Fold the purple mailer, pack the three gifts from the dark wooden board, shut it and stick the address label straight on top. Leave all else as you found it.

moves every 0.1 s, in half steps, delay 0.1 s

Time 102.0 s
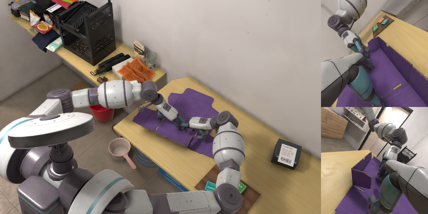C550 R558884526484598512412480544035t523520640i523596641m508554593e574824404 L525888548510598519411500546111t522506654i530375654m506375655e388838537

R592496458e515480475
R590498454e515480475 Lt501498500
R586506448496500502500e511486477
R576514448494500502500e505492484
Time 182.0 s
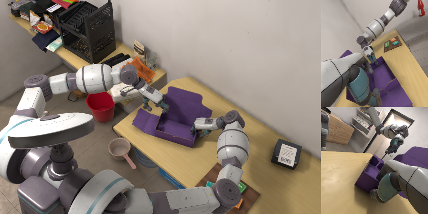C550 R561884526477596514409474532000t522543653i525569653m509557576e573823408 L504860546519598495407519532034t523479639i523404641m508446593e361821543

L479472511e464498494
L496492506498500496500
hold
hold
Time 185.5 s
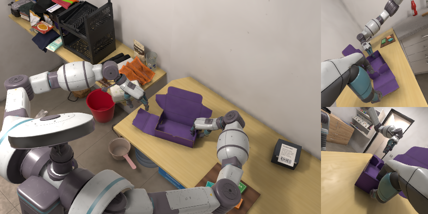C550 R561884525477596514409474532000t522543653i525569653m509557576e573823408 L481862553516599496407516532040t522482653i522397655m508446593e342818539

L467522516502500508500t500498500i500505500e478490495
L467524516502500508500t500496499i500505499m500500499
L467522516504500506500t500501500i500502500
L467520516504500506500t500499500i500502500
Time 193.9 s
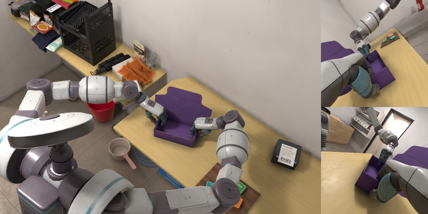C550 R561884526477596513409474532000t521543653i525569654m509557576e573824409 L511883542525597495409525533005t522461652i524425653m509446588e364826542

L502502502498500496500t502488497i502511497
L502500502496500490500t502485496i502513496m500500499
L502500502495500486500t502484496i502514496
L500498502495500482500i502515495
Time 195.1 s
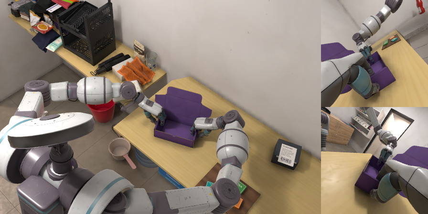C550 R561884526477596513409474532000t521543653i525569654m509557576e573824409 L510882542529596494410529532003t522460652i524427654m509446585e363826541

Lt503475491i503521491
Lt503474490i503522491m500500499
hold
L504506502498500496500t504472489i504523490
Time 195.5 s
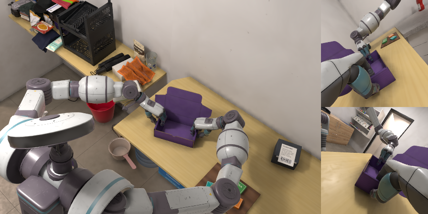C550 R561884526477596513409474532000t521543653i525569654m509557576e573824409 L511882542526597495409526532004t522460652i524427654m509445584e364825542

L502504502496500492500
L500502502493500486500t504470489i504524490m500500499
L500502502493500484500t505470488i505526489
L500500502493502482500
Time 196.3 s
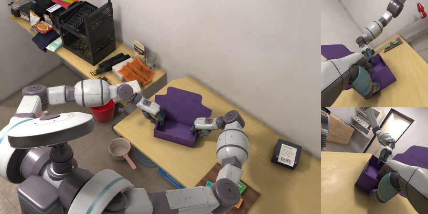C550 R561884526477597513409474532000t521543653i525569654m509557576e573824408 L510882542538592490413539531003t524458652i527426655m509445582e359832538

L512506497509500524500t504468486i504533484m500500499
L510508500507500518500t504466486
Lt505464485i505533484
L504506502t506463484
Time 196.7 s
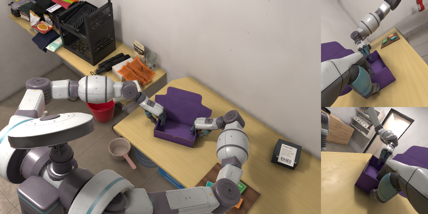C550 R561884526477596513409474532000t521543653i525569654m509557576e573824409 L511882542526596495409526532003t523460652i524428653m509445581e364824542

Lt506462483
Lt505465485i506530485m500500499
L506508500500498506500t502483495i502514495
L508510496503496514500t500501500i500500501m500500501
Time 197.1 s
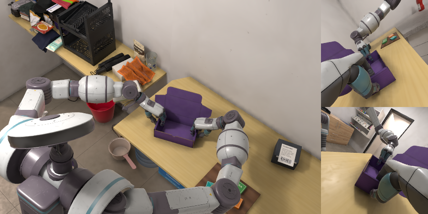C550 R561884526477597513409474532000t521543653i525569654m509557576e573824409 L511882542526597495409526532003t523460652i524428653m509445581e364824542

L506510496505496514500i500499500m500500501
Lt501500500i500499500
Lt501499499i500499499
Lt501500500
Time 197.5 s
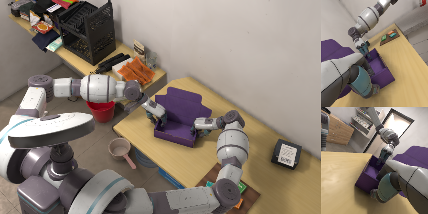C550 R561884526477596513409474532000t521543653i525569654m509557576e573824409 L511883541519598497407519531008t522463653i524425654m509445582e366822544

hold
Li499496501m500501503
Lt500492499i500505499m500501510
Lt501482495i502515495m500500506
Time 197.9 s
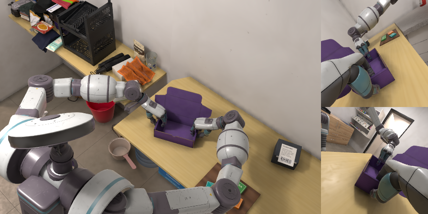C550 R561884526477596513409474532000t521543653i525569654m509557576e573824408 L511883541519598497407519531010t522464653i523422654m509446583e367822544

L500504504t503468488i506532486m500499501
L498502504498500498500t506453477i509543476m500500496
L498502504496500492500t506453476i509544475m500500496
L496502504495500488500m500500496
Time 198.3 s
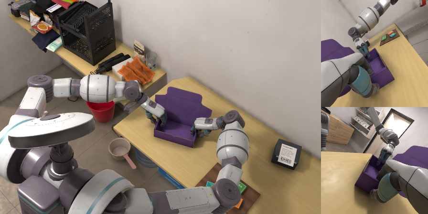C550 R561884526477596513409474532000t521543653i525569654m509557576e573824408 L510883541520598497407520531003t522459652i524426653m509446586e366822544

L498500504498500490500i509544474m500500496
Lt506454475i509542475m500500496
Li508539477m500500497
hold
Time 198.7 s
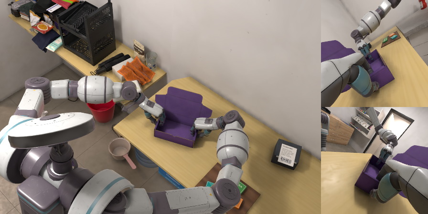C550 R561884526477596513409474532000t521543653i525569654m509557576e573824408 L510883542525597496408525530000t523455651i525432652m509445581e363824542

hold
hold
L502506502i509539475m500499499
Lt504460480i507535480m500499498
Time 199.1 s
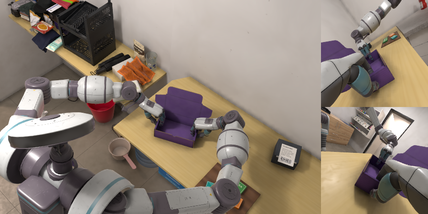C550 R561884526477596513409474532000t521543653i525569654m509557576e573824408 L510882542525597496408526530000t523455651i525432652m509445580e363824542

L504510502t504466484i506530484
L504512502t503472488i505524488m500499498
L504516500t501478492i503518492m500499498
L504518500t501484495i502512495
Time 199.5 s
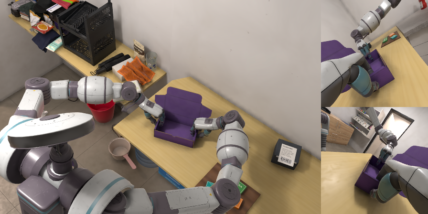C550 R561884526477597513409474532000t521543653i525569654m509557576e573824408 L510883542526597496408526530000t523456651i525432652m509443577e363824542

L504518502t500489497i501508497m500501500
L504518502t500491498i501507498m500501501
Lt500492498i501506498
Lt500493498i501506498m500500501
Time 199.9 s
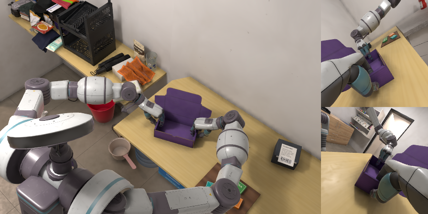C550 R561884526477597513409474532000t521543653i525569654m509557576e573824409 L509884542526597496408526530000t522455651i525430653m509444577e363825542

Lt501494498i501506498
Lt501494499i501505499
Lt501495499
L506522502
L506528502
L504534502t500494499m500500502
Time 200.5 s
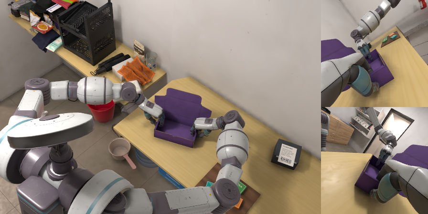C550 R561884526477597513409474532000t521543653i525569654m509557576e573824409 L510884542526596496408526530000t522456652i525430653m509444577e363825542

L504538502i500504499
L504544502
L504548500
L504550502
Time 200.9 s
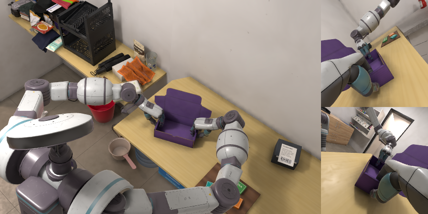C550 R560884525477597513409474532000t521543653i525569654m509557576e573824409 L510885542527596497409527530000t522457652i525431653m509443576e363826541

hold
hold
L502536502t500497499i500502499m500501502
L502524502t500499500i500500501m500500501e504498502
L504514500t500501500i500499500
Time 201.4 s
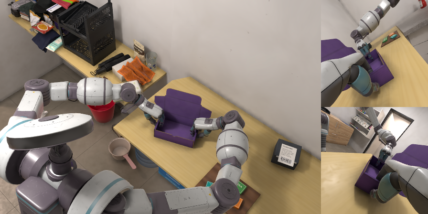C550 R560884525477596513409474532000t521543653i525569653m509557576e573824409 L510885542527596497409527530000t522457652i525431654m509443576e363826541

L504504500t500501500
L504494502t500501500i500499499
L504480502t500501500i499498500
L502458500502500506500t500505500i499493500m500501502
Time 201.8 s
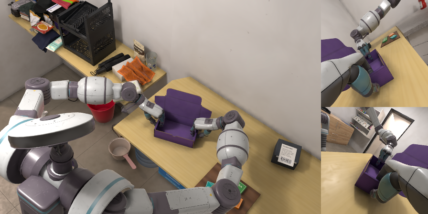C550 R561884525477597513409474532000t521543653i525569654m509557576e573824408 L510883542526597496408526530003t522460653i525429654m509443577e363825542

L498444496504500510500t500511500i498488501m500501505
L494438496506500510500t500513500i498486501m500501507
L494444496506500510500t500513501i498486501m499502510e501454516
L498468498504500508500t500509500i499489500m499500507
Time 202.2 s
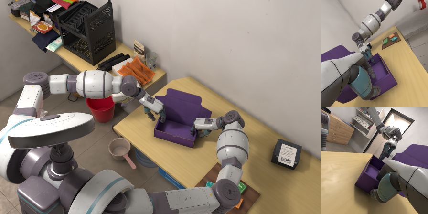C550 R561884525477596513409474532000t521543653i525569654m509557576e573824408 L508870541521598500407520531020t522470653i523416655m509444582e362818545

L502492500m499499505
Lt500502500m500500503
Lm500500503
hold
Lm500500502
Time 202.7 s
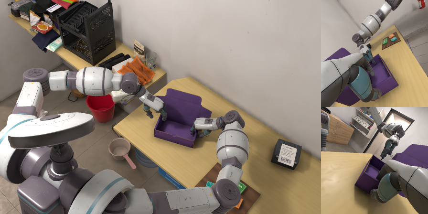C550 R561884525477597513409474532000t521543653i525569654m509557576e573824408 L508867540518598501407517531031t521477653i522407654m508445591e363813546

L504510502
Lm500501502
Li499500500
L502506502
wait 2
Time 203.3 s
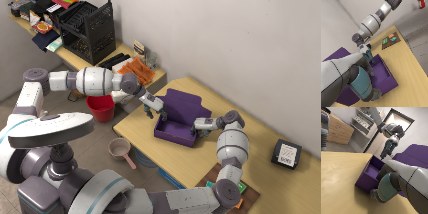C550 R561884525477596513409474532000t521543653i525569654m509557576e573824408 L508868540518598501407517531030t521477653i522407654m508446593e363813546

L504506502t500501500i500498500m500500501
Lt500509502i501489502m500499511
Lt500522502i502479502m498482542
Lt500531499i504474500m497455557
Lt500528497i507477498m498428548
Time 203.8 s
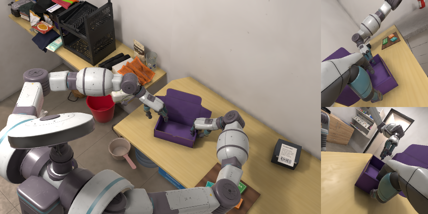C550 R561884525477596513409474532000t521543653i525569654m509557576e573824408 L508868540518598501407517531055t521491655i523392657m507441620e363814546

Li507483497m499447522
Lm500468503
Lm500486499
Li500499500
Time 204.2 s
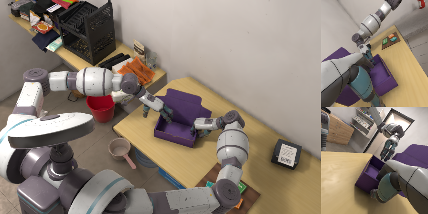C550 R561884525477596513409474532000t521543653i525569654m509557576e573824408 L508868540518598501407517531119t521514652i530371654m506377654e363814546

hold
L498504506498496500500t500492501i500506501m500507500
L492500510494490502500t500489501i500510501m500511500
L483496515488484505500t500487501i500511500m500512500
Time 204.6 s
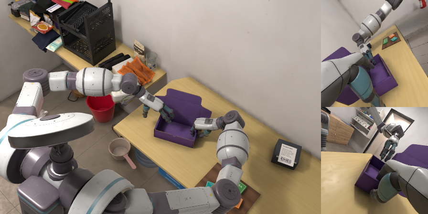C550 R561884525477596513409474532000t521543653i525569654m509557576e573824408 L507868540518598501406517529115t521510653i530375655m506374654e363814546

L471492521482478505500t500488500m500510500
L463490526480472507500t500489500i500506499m500510500
L463488526478470507500t500489500i500507500m500511500
L463488526478470507500t500489500i500510500m500511500
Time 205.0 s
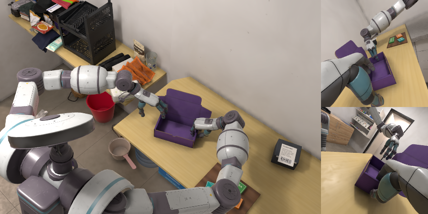C550 R561884525477596513409474532000t521543653i525569654m509557576e573824408 L500865544515598492402516511088t521495653i530386655m506387654e356812545

L463490526478470507500t500488500i500511500m500511500
L463490526480470507500t500489500i500511500m500511500
L463490526480470507500t500490500i500511500m500511500e462480494
L465490528478470507500t500498500i500505500m500505500e464480494
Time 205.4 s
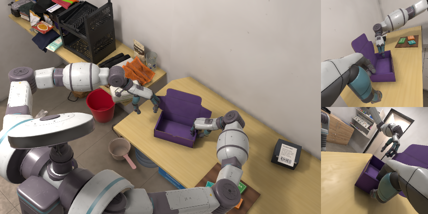C550 R561884525477596513409474532000t521543653i525569654m509557576e573824408 L492862548514597480402511487061t521482653i530399655m506401654e348809544

L469490530478468505500t500499500i500505500m500504500e468484494
L477494531480468503500t500503500i500501500m500501500
L486494533482468501500t500498500i500503500
L494494534482470497500t500493499i500505499m500503499
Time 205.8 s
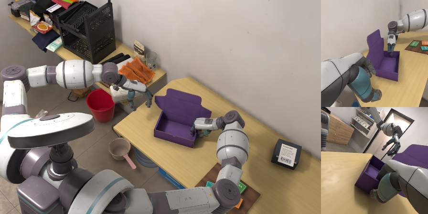C550 R561884525477596513409474532000t521543653i525569654m509557576e573824408 L486859553518594469407505463055t521480653i530404655m506406654e341806542

L502496538482468495500t500498500i500503500m500501500
L510498540484468491500t500499500m500501500
L520502539485468489500m500499501
L524504541487468489500
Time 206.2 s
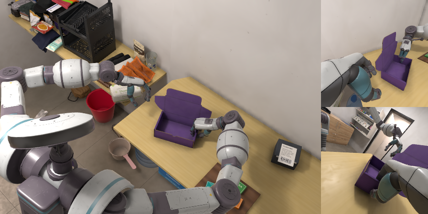C550 R561884525477596513409474532000t521543653i525569654m509557576e573824408 L486857560530588463418504442049t521477653i530407655m506407654e337807541

L526502541487468487500
L528502541487468487500e504512498
L528504541489466486500e508514500
L528502541489466486500
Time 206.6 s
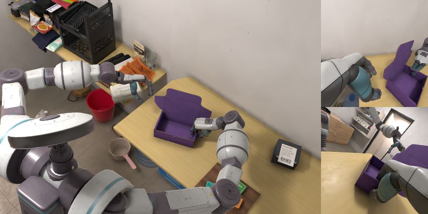C550 R561884525477596513409474532000t521543653i525569654m509557576e573824408 L492857568547581464435504424050t521477653i530407655m506407655e338809540

L528504539487468487500
L528504541487468487500
L528504541489466486500
L526506535489468488500
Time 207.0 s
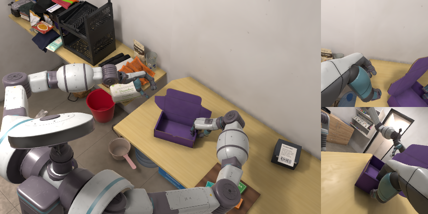C550 R561884525477596513409474532000t521543653i525569654m509557576e573824408 L498856577562572470455502411050t521477653i530407655m506407655e341815540

L521504529492476490500
L515504519496484494500
L509504512498492496500
hold
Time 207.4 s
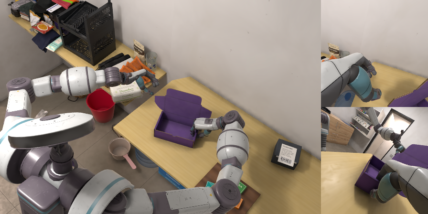C550 R561884525477596513409474532000t521543653i525569654m509557576e573824408 L501856582571567477469500405050t521477653i530407655m506407655e344821539

hold
hold
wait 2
L506504502500500502500
hold
